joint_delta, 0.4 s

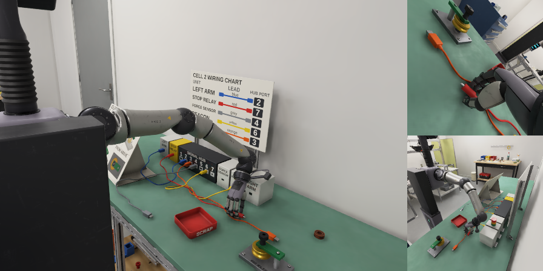R joints 140 87 -83 46 13 -81 150, -93 -588 14, -11 -3 -99, -28 96 1, 26, tips 12 20 104, 18 59 106, 4 59 105, -11 59 102. Torso joints 822. Base. Camera -658 47 585, 74 -60 -32, -62 -79 4

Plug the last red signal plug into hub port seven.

R502508504491495500504498t500502500i500496499m500498500r500498500 B500500500
